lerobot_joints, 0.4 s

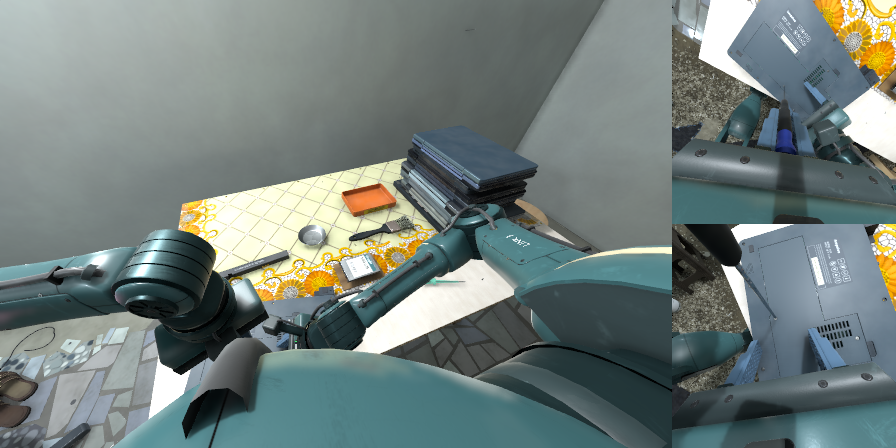R joints 59 31 -108 126 28 -51 35, 264 32 39, 15 56 -82, 97 -25 1, 66. L joints 77 29 -83 136 82 -99 123, 264 72 191, 1 0 -100, 30 -96 0, 17. Torso joints 383. Base. Head -20 45. Camera 105 -28 573, 67 -24 -71, -34 -94 0
{"right_j1.pos": 58.8, "right_j2.pos": 31.3, "right_j3.pos": -107.6, "right_j4.pos": 125.8, "right_j5.pos": 28.1, "right_j6.pos": -50.6, "right_j7.pos": 35.0, "right_grip.pos": 60, "left_j1.pos": 76.9, "left_j2.pos": 29.2, "left_j3.pos": -83.0, "left_j4.pos": 136.0, "left_j5.pos": 82.1, "left_j6.pos": -98.9, "left_j7.pos": 122.7, "left_grip.pos": 15, "t1.pos": 382.8, "forward.pos": 0.0, "left.pos": 0.0, "turn_left.pos": 0.0, "pan.pos": -20.1, "tilt.pos": 44.9}

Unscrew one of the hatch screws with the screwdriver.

{"right_j1.pos": 58.6, "right_j2.pos": 31.2, "right_j3.pos": -107.6, "right_j4.pos": 125.6, "right_j5.pos": 27.7, "right_j6.pos": -50.9, "right_j7.pos": 35.1, "right_grip.pos": 60, "left_j1.pos": 75.8, "left_j2.pos": 28.9, "left_j3.pos": -81.8, "left_j4.pos": 136.0, "left_j5.pos": 81.7, "left_j6.pos": -100.0, "left_j7.pos": 149.5, "left_grip.pos": 0, "t1.pos": 382.2, "forward.pos": -0.1, "left.pos": 0.0, "turn_left.pos": 0.0, "pan.pos": -20.1, "tilt.pos": 44.9}
